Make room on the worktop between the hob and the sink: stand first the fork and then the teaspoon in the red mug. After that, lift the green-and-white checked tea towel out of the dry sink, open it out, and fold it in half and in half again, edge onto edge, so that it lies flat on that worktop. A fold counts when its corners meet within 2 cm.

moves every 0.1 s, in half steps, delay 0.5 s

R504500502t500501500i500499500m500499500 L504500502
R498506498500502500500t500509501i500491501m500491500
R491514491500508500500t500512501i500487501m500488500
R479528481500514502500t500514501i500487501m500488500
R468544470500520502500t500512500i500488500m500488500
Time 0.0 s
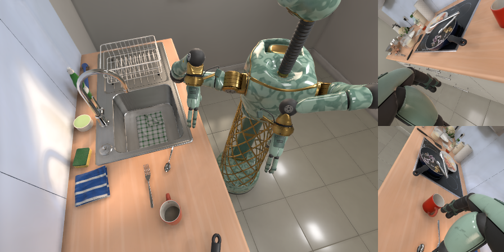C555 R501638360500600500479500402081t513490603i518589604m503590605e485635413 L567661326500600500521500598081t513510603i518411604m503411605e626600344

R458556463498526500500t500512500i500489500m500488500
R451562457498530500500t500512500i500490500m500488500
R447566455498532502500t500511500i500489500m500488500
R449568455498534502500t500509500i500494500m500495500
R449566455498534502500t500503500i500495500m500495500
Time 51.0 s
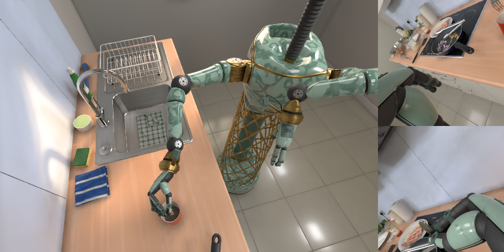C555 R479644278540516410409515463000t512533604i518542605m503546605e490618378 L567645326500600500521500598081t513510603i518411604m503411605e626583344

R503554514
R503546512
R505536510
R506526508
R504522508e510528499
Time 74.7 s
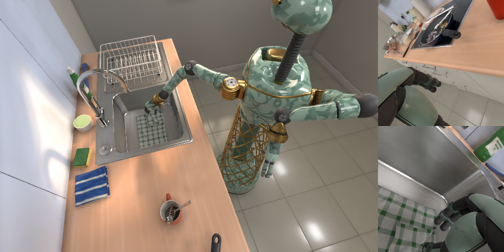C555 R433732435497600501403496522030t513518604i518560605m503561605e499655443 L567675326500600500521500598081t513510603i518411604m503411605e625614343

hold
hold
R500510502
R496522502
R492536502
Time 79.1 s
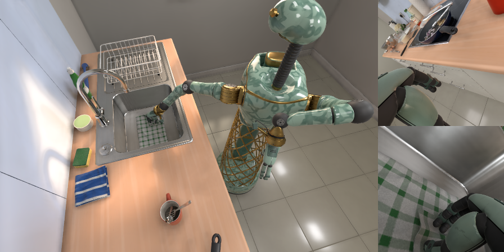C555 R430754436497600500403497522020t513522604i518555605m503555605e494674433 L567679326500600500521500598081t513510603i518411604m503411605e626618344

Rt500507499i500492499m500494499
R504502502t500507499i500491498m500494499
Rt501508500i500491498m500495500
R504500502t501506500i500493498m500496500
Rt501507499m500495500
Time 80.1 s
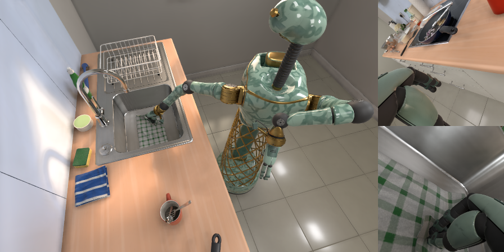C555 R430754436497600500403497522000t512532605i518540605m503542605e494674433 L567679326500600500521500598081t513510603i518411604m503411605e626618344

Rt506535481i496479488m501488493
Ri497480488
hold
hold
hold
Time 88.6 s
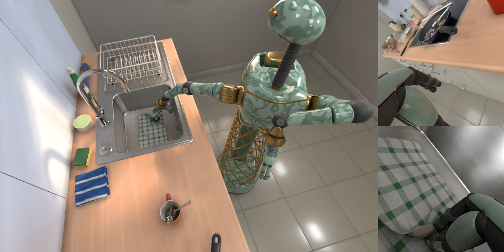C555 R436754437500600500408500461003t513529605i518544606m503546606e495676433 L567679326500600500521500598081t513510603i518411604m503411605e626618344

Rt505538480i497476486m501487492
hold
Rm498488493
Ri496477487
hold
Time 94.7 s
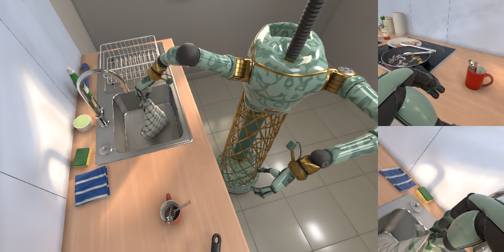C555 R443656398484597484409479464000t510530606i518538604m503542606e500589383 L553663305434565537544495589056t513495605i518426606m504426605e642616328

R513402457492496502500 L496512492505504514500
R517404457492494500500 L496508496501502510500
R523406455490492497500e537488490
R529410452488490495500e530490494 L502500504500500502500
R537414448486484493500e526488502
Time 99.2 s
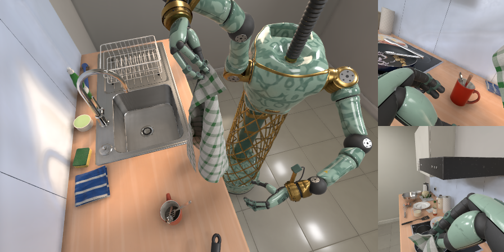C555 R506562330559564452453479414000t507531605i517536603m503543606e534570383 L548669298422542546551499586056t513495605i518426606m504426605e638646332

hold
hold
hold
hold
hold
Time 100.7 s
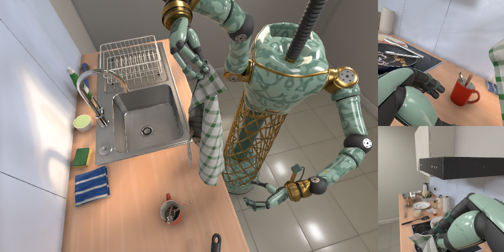C555 R506562330559564452453479414000t507531605i517535603m503543606e534570383 L548669298422542546551499586056t513495605i518426606m504426605e638646332

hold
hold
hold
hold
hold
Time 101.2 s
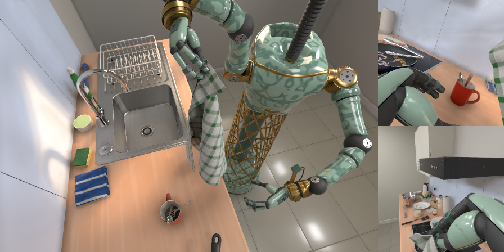C555 R506562330559564452453479414000t507531605i517535603m503543606e534570383 L548669298422542546551499586056t513495605i518426606m504426605e638646332

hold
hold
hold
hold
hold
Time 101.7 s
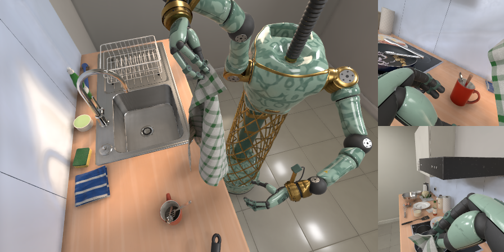C555 R506562330559564452453479414000t507531605i517535603m503543606e534570383 L548669298422542546551499586056t513495605i518426606m504426605e638646332

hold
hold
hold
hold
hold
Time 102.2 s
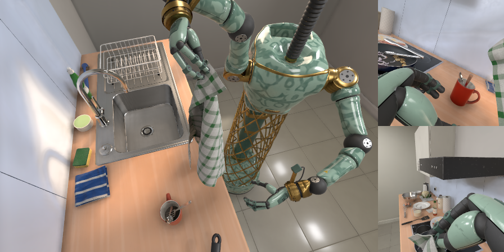C555 R506562330559564452453479414000t507531605i517535603m503543606e534570383 L548669298422542546551499586056t513495605i518426606m504426605e638646332

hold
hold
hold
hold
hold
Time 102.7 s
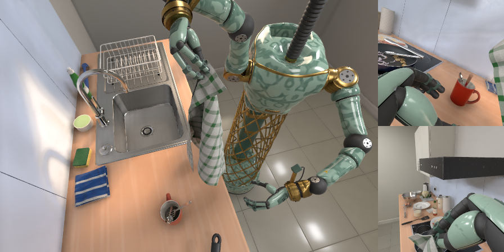C555 R506562330559564452453479414000t507531605i517535603m503543606e534570383 L548669298422542546551499586056t513495605i518426606m504426605e638646332

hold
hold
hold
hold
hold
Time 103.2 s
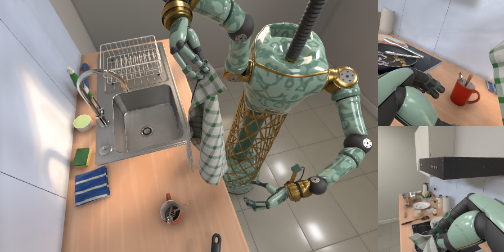C555 R506562330559564452453479414000t507531605i517535603m503543606e534570383 L548669298422542546551499586056t513495605i518426606m504426605e638646332

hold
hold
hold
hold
L504482506500500502500t500498500i500501500m500502500
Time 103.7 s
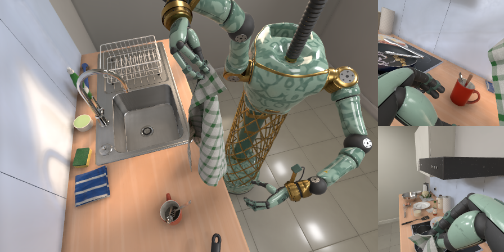C555 R506562330559564452453479414000t507531605i517535603m503543606e534570383 L548669298422542546551499586056t513495605i518426606m504426605e638646332

L504462508500500504500t500489500i500509500m500510500
L502438508500500508500t500488500i500511500m500512500
L501418510499498510500i500510500m500510500
L501398514497498512500t500493499i500504499m500502499
L501382516497500516500t500499500i500503500m500502500
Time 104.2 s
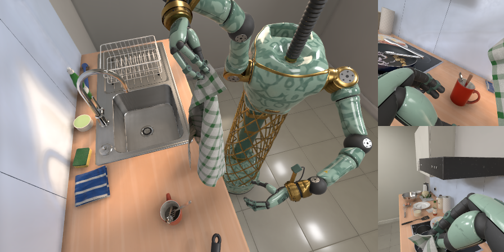C555 R506562330559564452453479414000t507531605i517535603m503543606e534570383 L548668299422542546551499586055t513494605i518426606m504426605e639645331

L501376516499500518500t500495499i500506499m500503500e507444490
L499376516499498516500t501484496i500513497m500507499
L497378518499498516500t500496500i500502500m500501500
L493378522499498516500t500506501i500495501
L484380525499500516500m500497501
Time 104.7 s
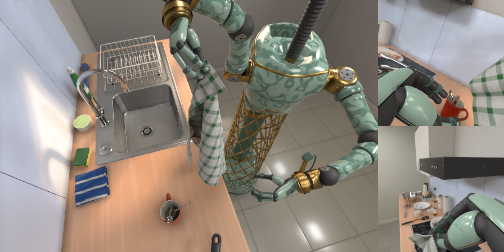C555 R506562330559564452453479414000t507531605i517535603m503543606e534570383 L548643301418534545550506587031t513482604i518438605m504438605e644634329

L476382529499500514500
L468386532499498514500
L460390538499498514500e457428515
L451396543499498512500
L449400545499498510500
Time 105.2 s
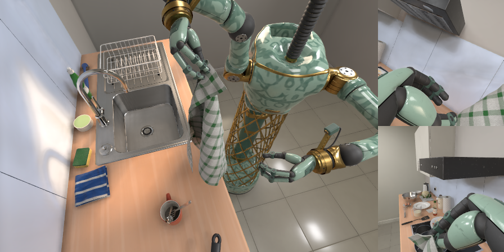C555 R506562330559564452453479414000t507531605i517535603m503543606e534570383 L545609305413522544547514587027t513480604i518441605m504440605e644615328

L453410541499500510500
L462426534499500510500
L474446524
Rt510537481 L485466515500498504500
L496484508
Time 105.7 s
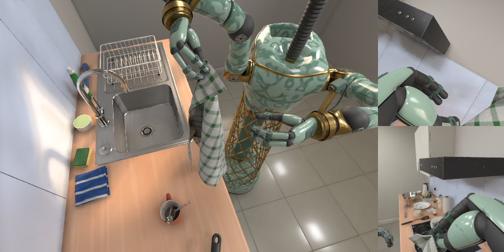C555 R506562330559564451453479414000t507531605i517535603m503543606e534570383 L532578315410513542544519588030t513482604i518440605m504439605e632595334

L504496504
L506500504500500502500
hold
hold
hold
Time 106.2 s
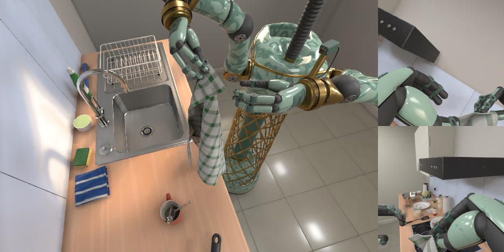C555 R506562330559564452453479414000t507531605i517535603m503543606e535570383 L524565320410509542543521588030t513482604i518440605m504439605e622590338

hold
hold
hold
hold
hold
hold
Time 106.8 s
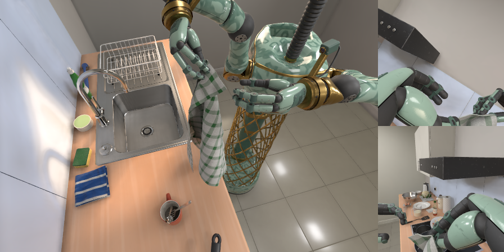C555 R506562330559564452453479414000t507531605i517535603m503543606e534570383 L524565320410509542543521588030t513482604i518440605m504439605e622590338

hold
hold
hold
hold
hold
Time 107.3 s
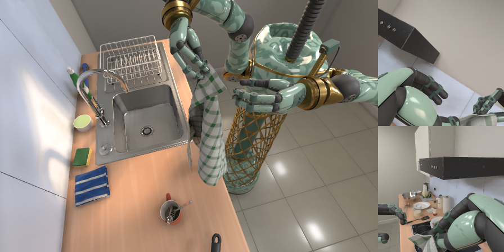C555 R506562330559564452453479414000t507531605i517535603m503543606e534570383 L525565320410509542543521588030t513482604i518440605m504439605e622590338

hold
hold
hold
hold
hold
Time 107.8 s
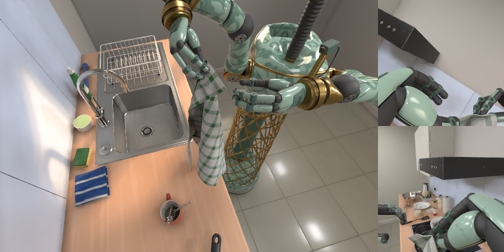C555 R506562330559564452453479414000t507531605i517535603m503543606e534570383 L524565320410509542543521588030t513482604i518440605m504439605e622590338

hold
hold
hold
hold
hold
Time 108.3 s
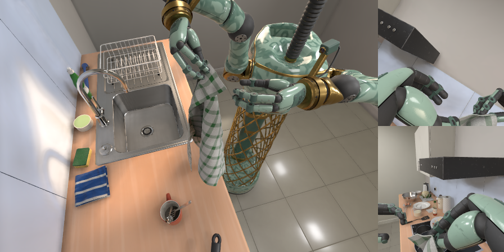C555 R506562330559564452453479414000t507531605i517535603m503543606e534570383 L525565320410509542543521588030t513482604i518440605m504439605e622590338

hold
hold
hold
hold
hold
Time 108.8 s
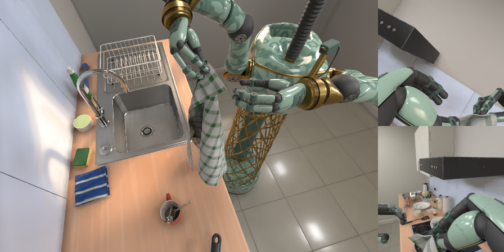C555 R506562330559564452453479414000t507531605i517535603m503543606e534570383 L524565320410509542543521588030t513482604i518440605m504439605e622590338

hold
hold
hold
L493506516
L483510523
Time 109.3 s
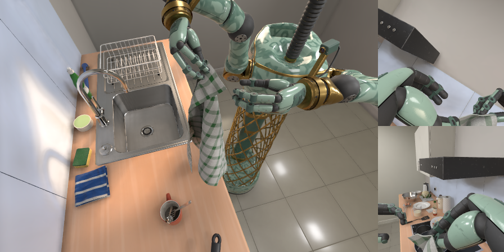C555 R506562330559564452453479414000t507531605i517535603m503543606e534570383 L524565320410509542543521588030t513482604i518440605m504439605e622590338

L476510527
L474508524
L475506521
L479506517
L491502511
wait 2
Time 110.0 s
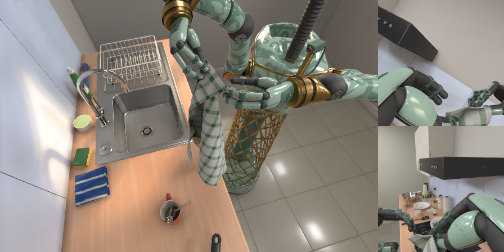C555 R506562330559564452453479414000t507531605i517535603m503543606e534570383 L519567324410509542543522588030t513482604i518440605m504439605e618587341

hold
hold
hold
L504504506
L504504506
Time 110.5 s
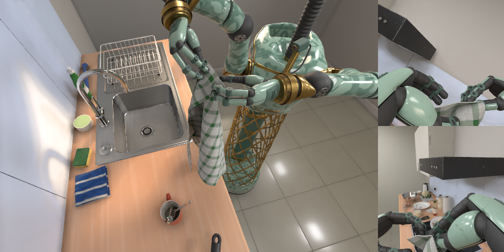C555 R506562330559564452453479414000t507531605i517535603m503543606e535570383 L515567326410509542543521588030t513482604i518440605m504439605e615587342

hold
hold
hold
hold
hold
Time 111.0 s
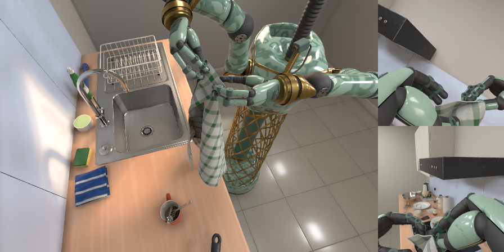C555 R506562330559564452453479414000t507531605i517535603m503543606e534570383 L515568326410509542543522588030t513482604i518440605m504439605e615587343

hold
hold
hold
Lt500495500i500504500m500505500
hold
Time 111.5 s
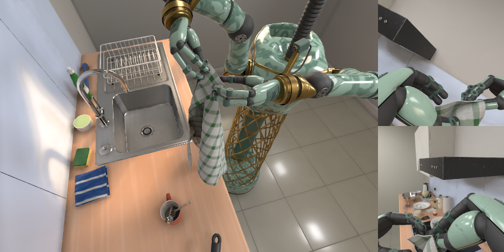C555 R506562330559564452453479414000t507531605i517535603m503543606e535570383 L515568326410509542543521588030t513482604i518440605m504439605e615587343

Li500504500m500505500
Lt500496500i500504500m500505500
Li500504500m500505500
Lt499497500i500505500m500505500
Lt499497500i500505500m500505500
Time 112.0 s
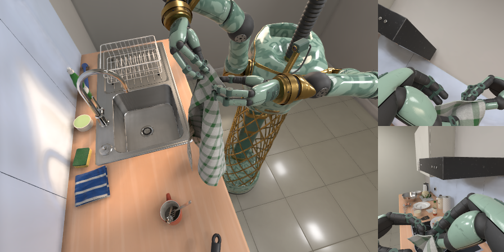C555 R506562330559564452453479414000t507531605i517535603m503543606e535570383 L515568326410509542543521588024t513479604i518442605m504443605e615587343

Lt500496500i500505500m500505500
Lt500496500i500505500m500506500
Lt500496500i500505500m500506500
Lt500496500i500505500m500506500
Lt500496500i500505500m500506500
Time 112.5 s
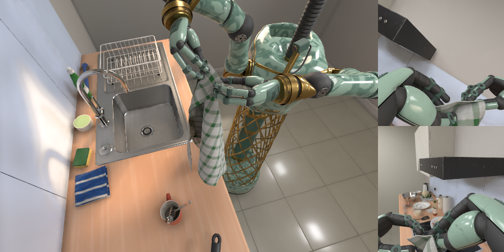C555 R506562330559564452453479414000t507531605i517535603m503543606e535570383 L515568326410509542543521588012t513474604i518449605m504450606e615587343

Lt500496500i500506499m500505499
Lt500495500i500506498m500504499
Lt500493499
Lt501490497i499506498m500505498
Lt502478491i498513494m501509495
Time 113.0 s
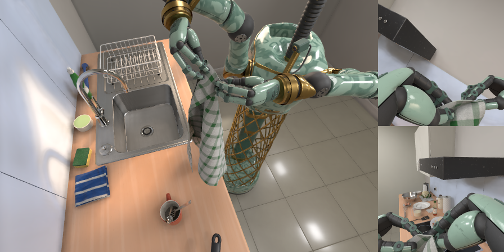C555 R506562330559564452453479414000t507531605i517535603m503543606e535570383 L515568326410509542543521588000t513470605i518456606m504458606e615587343

Lt504468483i497521489m502513492
Lt504466482i497521488m502513492
hold
Lt504468482
hold
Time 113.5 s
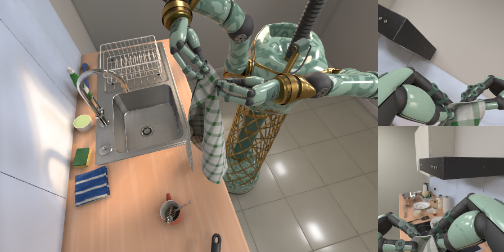C555 R506562330559564452453479414000t507531605i517535603m503543606e535570383 L515568326410509542543521588000t513469605i518460605m503460606e615587343

hold
hold
hold
hold
hold
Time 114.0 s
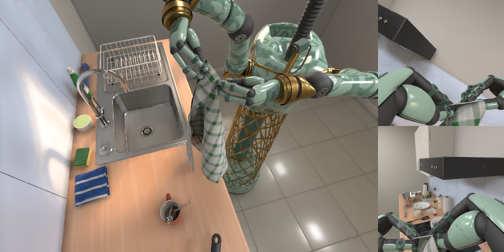C555 R506562330559564452453479414000t507531605i517535603m503543606e535570383 L515568326410509542543521588000t513467605i518461605m503462605e615587343

hold
hold
hold
hold
L508500504
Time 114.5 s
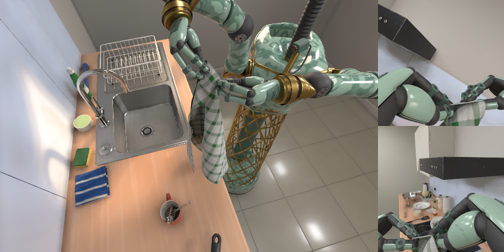C555 R506562330559564452453479414000t507531605i517535603m503543606e535570383 L515568326410509542543521588000t513467605i518461605m503462605e615587343

hold
hold
hold
hold
hold
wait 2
